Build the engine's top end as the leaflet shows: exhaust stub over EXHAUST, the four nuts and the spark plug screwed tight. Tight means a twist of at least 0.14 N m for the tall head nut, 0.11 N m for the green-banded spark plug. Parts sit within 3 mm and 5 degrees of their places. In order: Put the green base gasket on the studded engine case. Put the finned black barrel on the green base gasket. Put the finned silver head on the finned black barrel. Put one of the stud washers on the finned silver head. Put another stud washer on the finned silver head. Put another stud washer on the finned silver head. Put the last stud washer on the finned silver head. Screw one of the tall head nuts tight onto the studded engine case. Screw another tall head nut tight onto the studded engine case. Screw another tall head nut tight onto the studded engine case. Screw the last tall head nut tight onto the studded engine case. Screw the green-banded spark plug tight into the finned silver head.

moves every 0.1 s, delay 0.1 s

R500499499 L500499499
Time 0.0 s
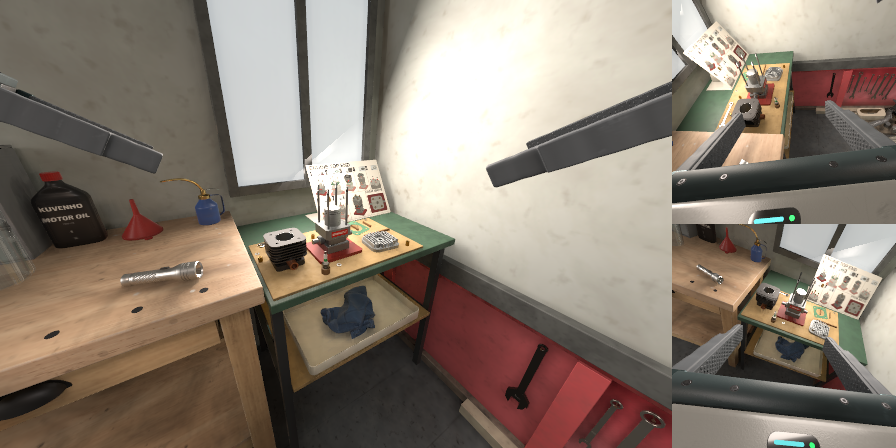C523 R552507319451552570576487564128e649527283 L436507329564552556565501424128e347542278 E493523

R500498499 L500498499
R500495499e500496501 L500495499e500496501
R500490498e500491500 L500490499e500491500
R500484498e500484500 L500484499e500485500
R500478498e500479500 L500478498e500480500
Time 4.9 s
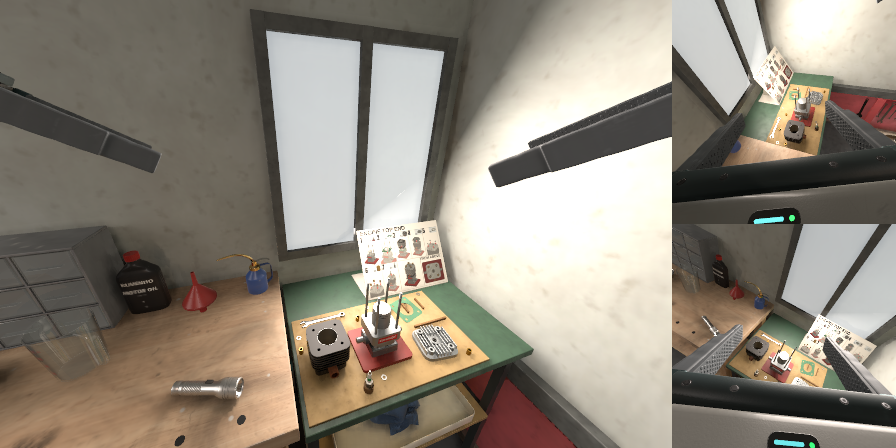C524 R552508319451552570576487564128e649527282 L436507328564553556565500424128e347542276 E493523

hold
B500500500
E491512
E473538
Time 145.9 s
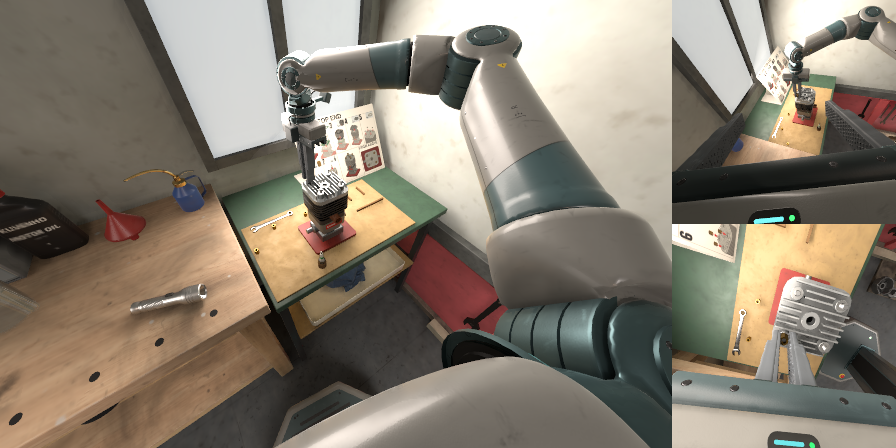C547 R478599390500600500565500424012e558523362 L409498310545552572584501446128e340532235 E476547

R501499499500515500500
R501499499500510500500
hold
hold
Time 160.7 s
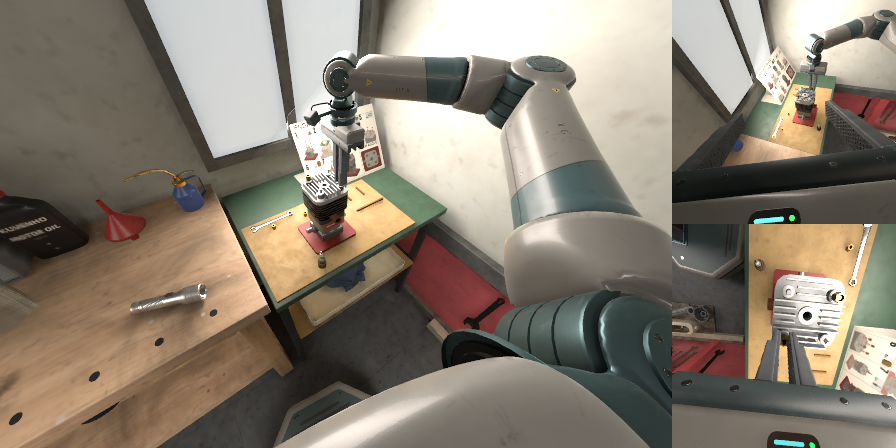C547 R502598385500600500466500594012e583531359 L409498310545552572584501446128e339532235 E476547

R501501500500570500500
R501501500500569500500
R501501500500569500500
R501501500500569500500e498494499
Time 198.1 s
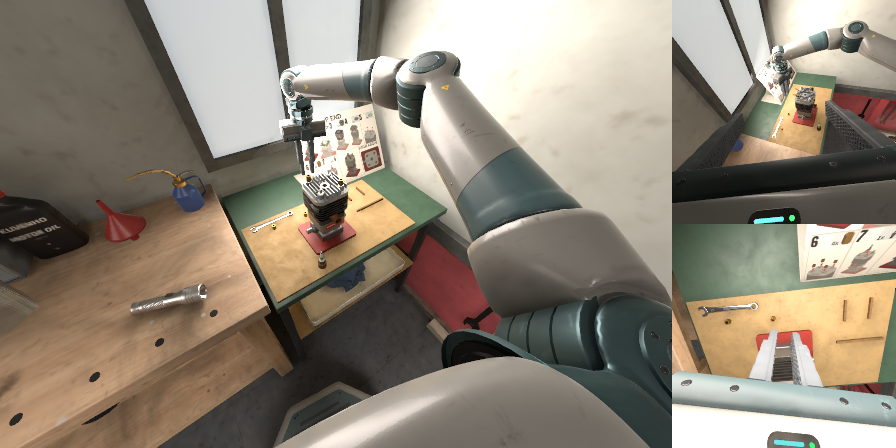C547 R473616415500600499590500544021e540534364 L409498310545552572584501446128e340533235 E476547

R490566486501459501500
R491563486501462501500
R492560487500466500500
R494554490500475500500
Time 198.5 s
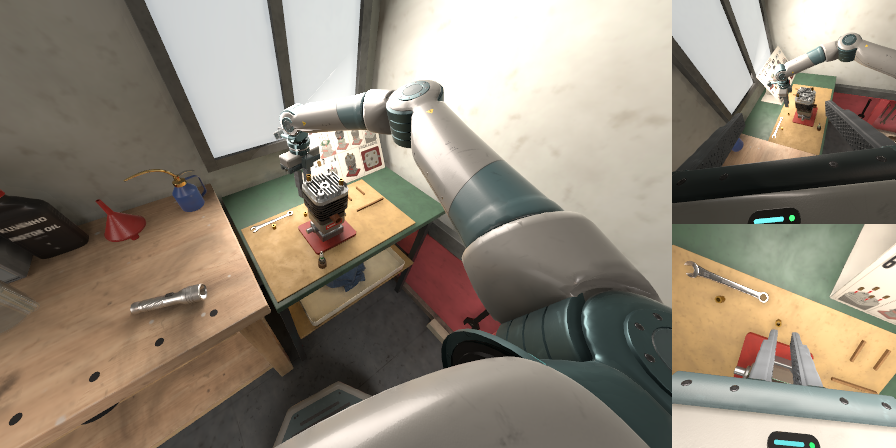C547 R469636410500600500562500578021e538545365 L409498310545552572584501446128e340532235 E476547

R497547493500483500500
R499531496
R500516498501496501500
hold
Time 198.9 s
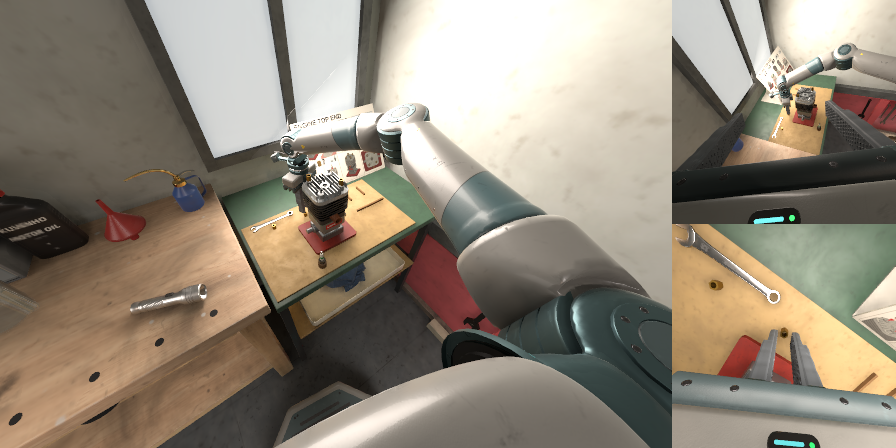C547 R468649409500600499550500587021e536553364 L409498310545552572584501446128e340532235 E476547

hold
hold
R501500499500500500500
hold
R502502499
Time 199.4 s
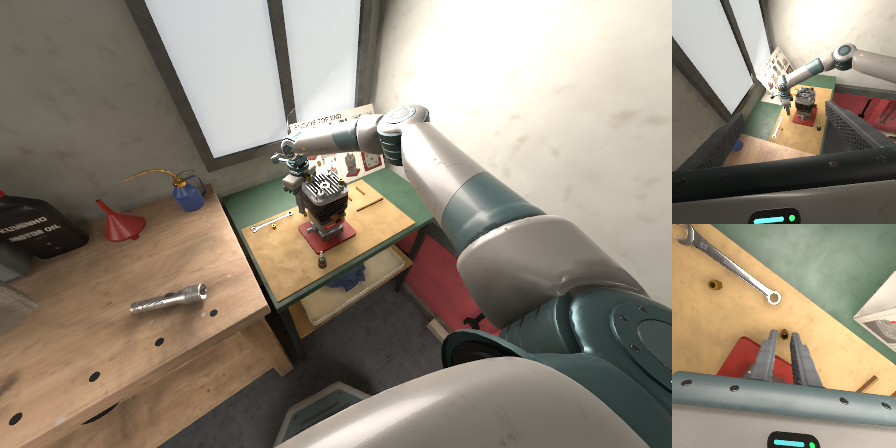C547 R468649409500600500550500587021e536553364 L409498310545552572584501446128e340532235 E476547

R502504499500501500500
R502505500
R502506500
R502506500
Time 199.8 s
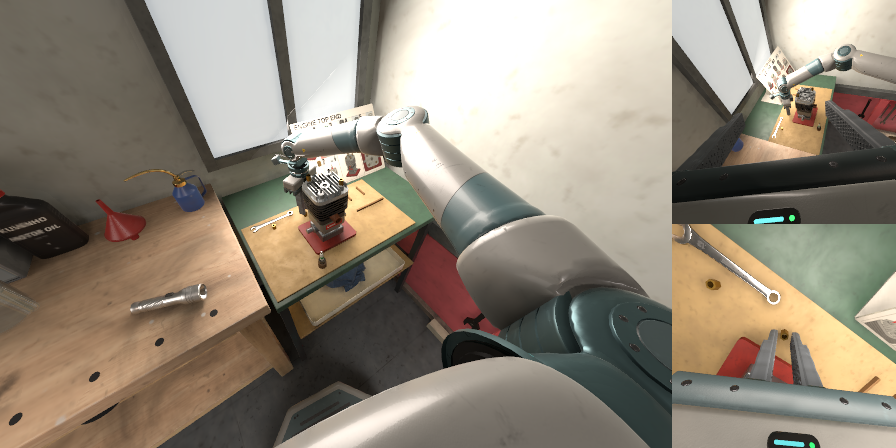C547 R468650409500600500550500587021e536554364 L409498310545552572584501446128e340532235 E476547

R501506499
R501505499
R501505499
R501505499
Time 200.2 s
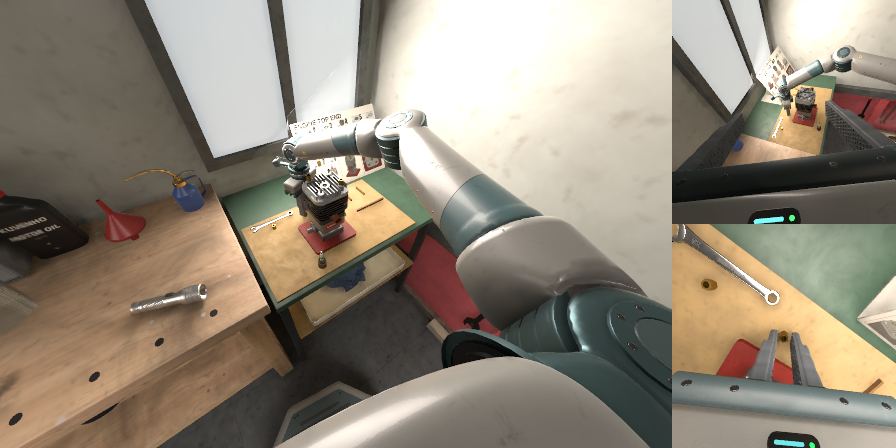C547 R468653409500600500550500586021e535556364 L409498310545552572584501446128e340532235 E476547

R501505499
R501505499
R501505499
hold
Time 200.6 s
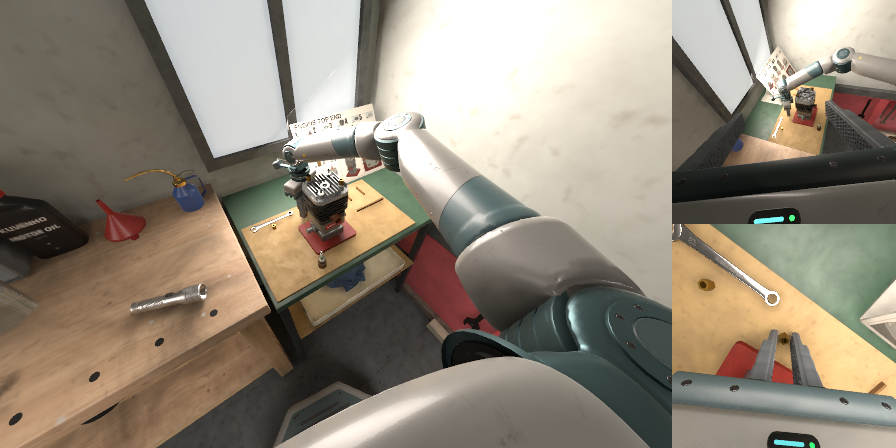C547 R468655409500600500550500586021e535557364 L409498310545552572584501446128e340532235 E476547

hold
hold
hold
R502499499500500500485
hold
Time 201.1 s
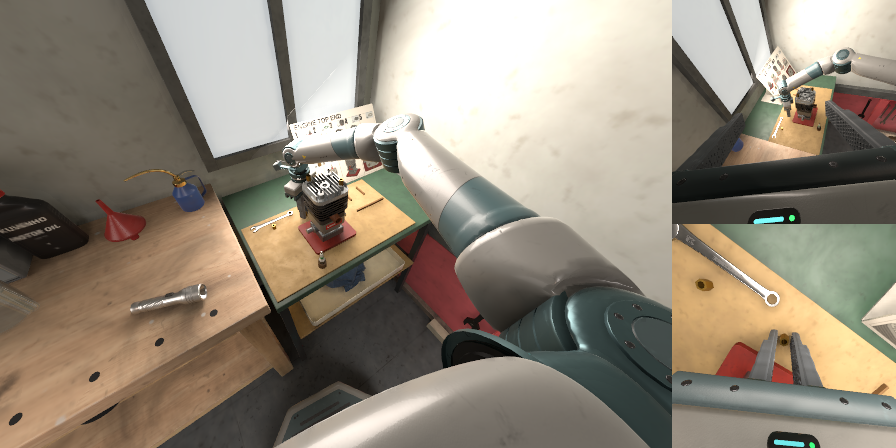C547 R468656409500600500550500586020e535557364 L409498310545552572584501446128e340532235 E476547

hold
hold
R501491500500499500500
R501477502500497500500
R503462510500489500500
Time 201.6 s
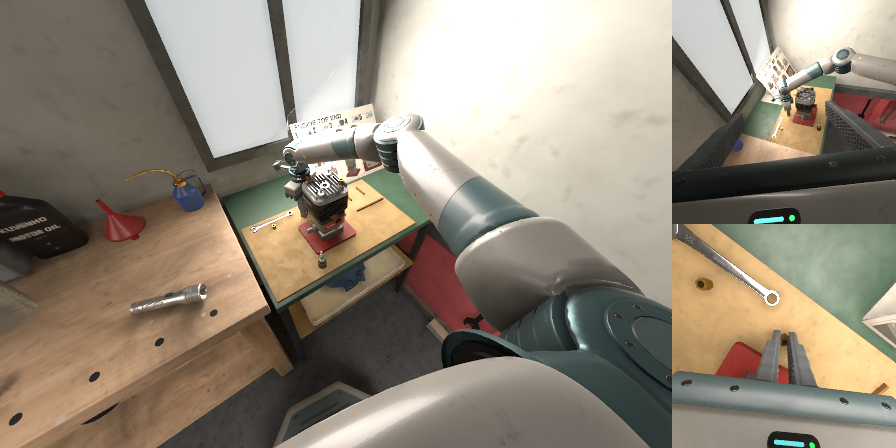C547 R469655409500600500550500587012e535556364 L409498310545552572584501446128e340532235 E476547

R506452522500476500500
R508447534500464500500
R509446542500457500500
R509446543500453500500
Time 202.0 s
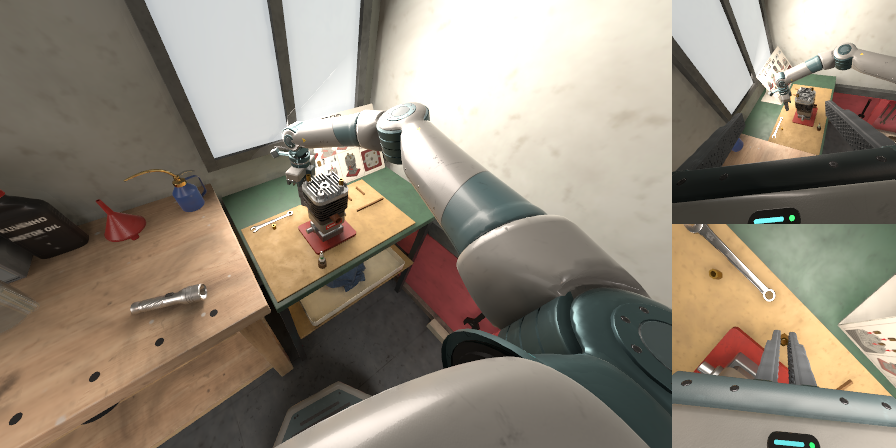C547 R470642415500600500530500595012e535551364 L409498310545552572584501446128e340532235 E476547

R510447540500452500500
R512449532500451500500
R514450522501451500500
R517451511501450500500
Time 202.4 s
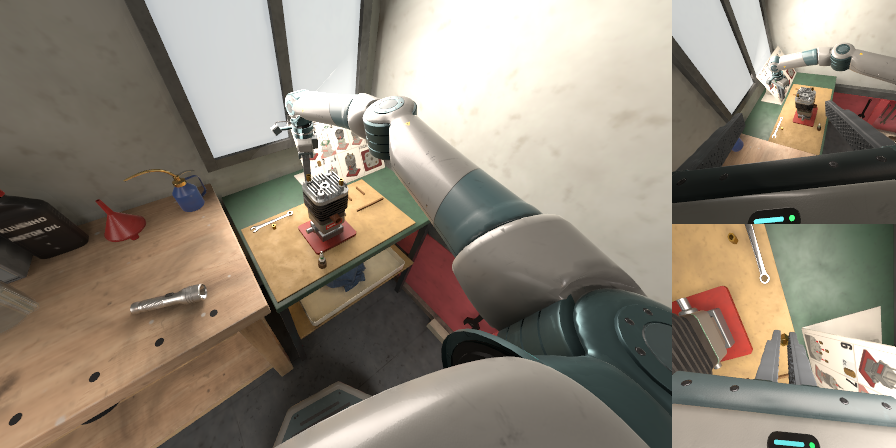C547 R473623430500600499471501596012e525547362 L409498310545552572585501447128e340532235 E476547

R519453499501450500500
R521456487500450500500
R522459475499451500500e545468504
R523461465499451500500e554469502
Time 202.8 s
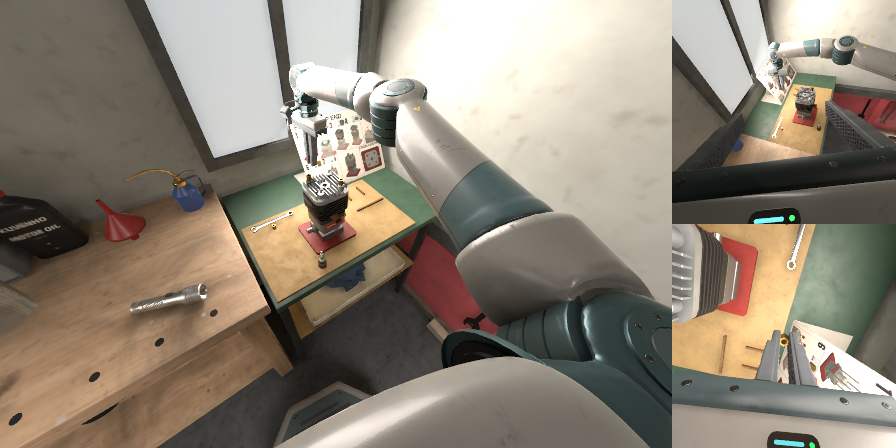C547 R478608430500600501424500565012e536537363 L409498310545552572584501446128e340532235 E476547

R525462454499451500500
R526463446499450500500
R527463442499450500500
R526470445499454499500
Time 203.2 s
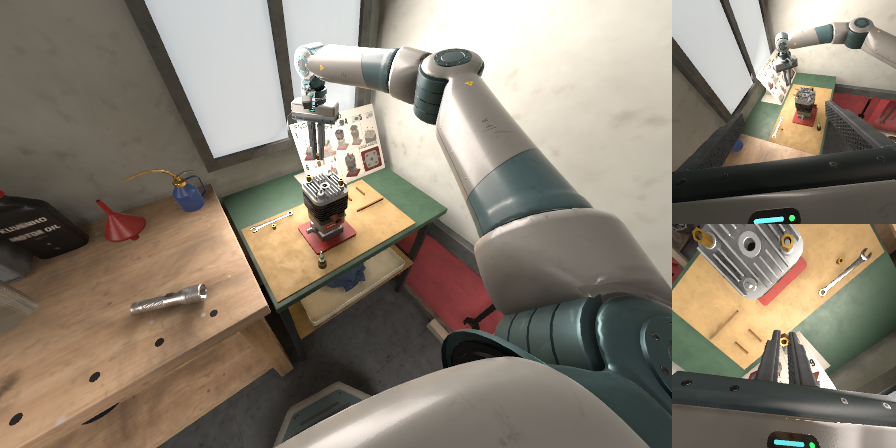C547 R486596416500600501401500515012e557527363 L409498310545552572584501446128e340533235 E476547

R521485454499463499500
R515498467498473499500
R509504481
R504503491498493500500
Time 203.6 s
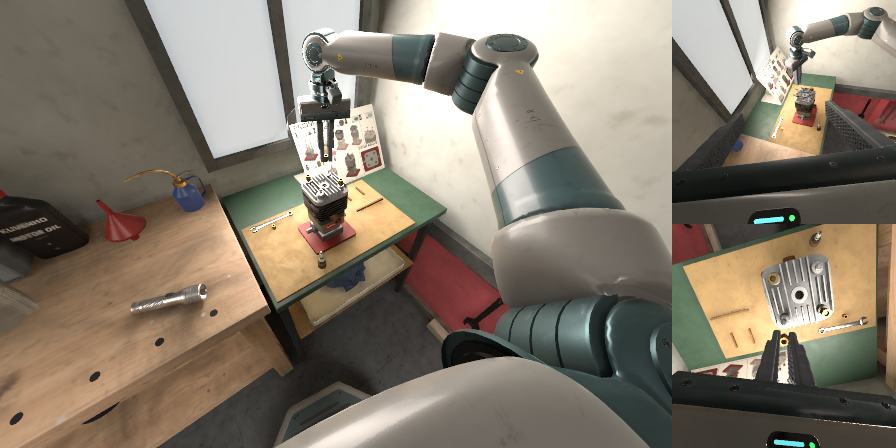C547 R492591402500600501403501475012e567526362 L409498310545552572584501446128e339533235 E476547

hold
R501500498
hold
hold
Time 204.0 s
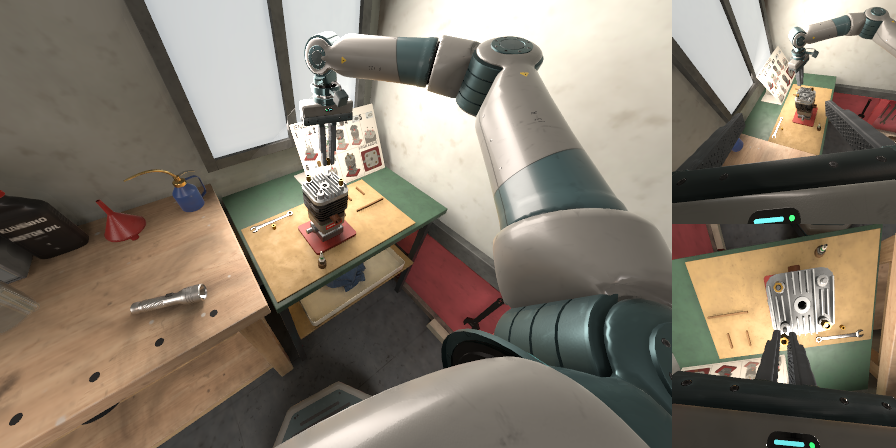C547 R492592401500600499404500471012e568526361 L409498310545552572584501446128e339533235 E476547

R501502497501500500500
R502505494
R502507494
R502507495500500501500
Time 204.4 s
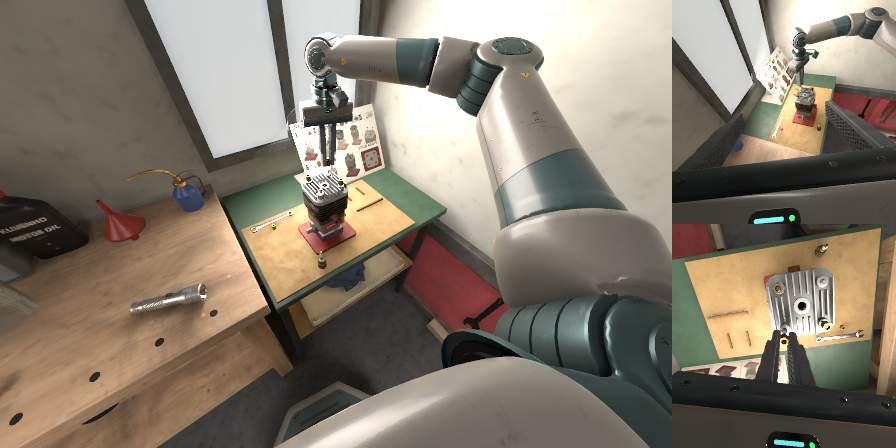C547 R493593400501600500404501471012e569527361 L409498310545552572584501446128e339533235 E476547

R501505497
hold
hold
hold
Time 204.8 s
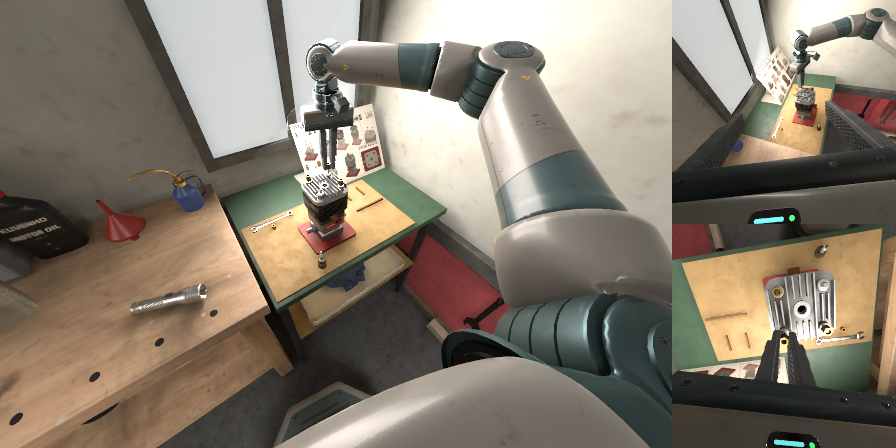C547 R493595399500600500404500471012e570527361 L409498310545552572584501446128e339533235 E476547

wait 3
R500500500
R500502500
R500504500
R501505499
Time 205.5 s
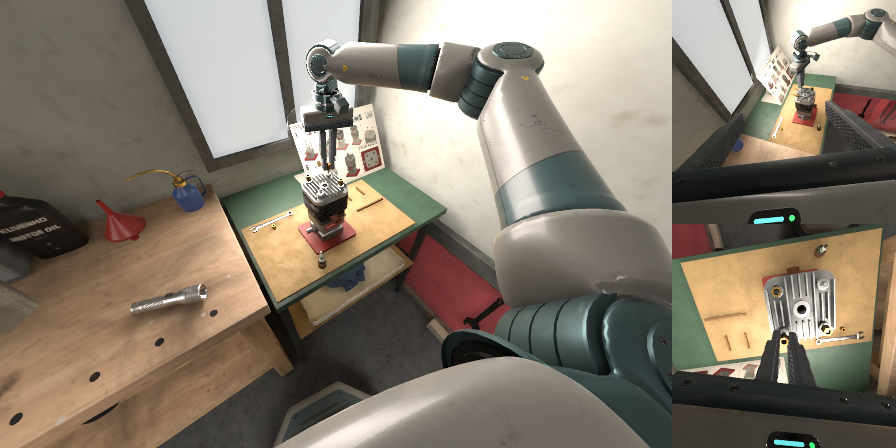C547 R492596399500600500404500471012e570528362 L409498310545552572584501446128e339533235 E476547

R501505499e496500501
R501505499
R501503499
R501503499
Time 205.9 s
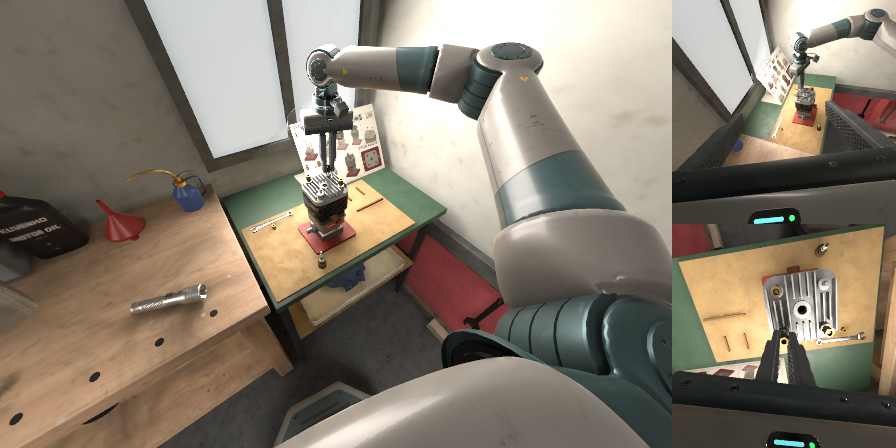C547 R492598399500600500404500471012e570528361 L409498310545552572584501446128e339533235 E476547

R501502499
hold
R500501499500500500500
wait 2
R500501499500522500500
